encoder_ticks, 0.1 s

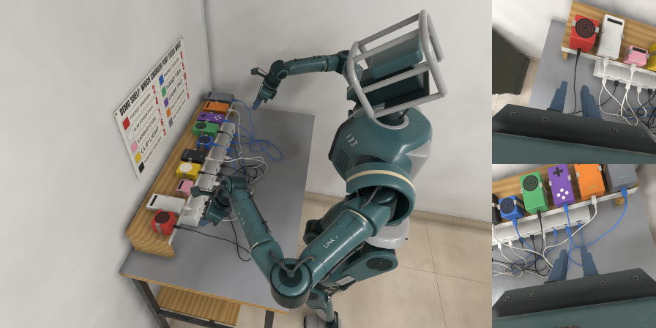R joints 76 77 -74 112 71 -71 37, 491 -375 237, 47 -1 -88, -1 -100 0, 24. L joints 80 57 -83 113 59 -75 60, 524 246 216, 50 1 -86, 2 -100 0, 26. Torso joints 424. Base. Camera 250 794 1060, 17 -69 -71, -97 -23 -1
2909,2928,1211,3327,2861,1242,2471,24,2962,2699,1107,3332,2720,1195,2729,26,424,0,0,2048

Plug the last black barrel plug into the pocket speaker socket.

2909,2927,1211,3327,2861,1241,2471,24,2983,2758,1123,3451,2748,1143,2772,50,424,0,0,2048
